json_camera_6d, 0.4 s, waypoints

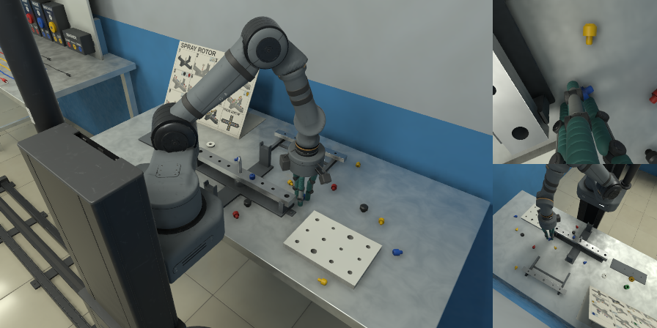R 170 104 1111, 4 73 68, 31 -66 68, 22. Base. Camera 777, -1 -79 -61
{"arm": {"position": [0.170, 0.104, 1.111], "rotation": [-0.949, -0.190, 0.253, 0.314, -0.658, 0.685], "gripper": 0.022}, "base": [0.000, 0.000, 0.000]}

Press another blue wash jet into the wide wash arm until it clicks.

{"arm": {"position": [0.170, 0.090, 1.100], "rotation": [-0.946, -0.194, 0.261, 0.323, -0.656, 0.682], "gripper": 0.010}, "base": [0.000, 0.000, 0.000]}
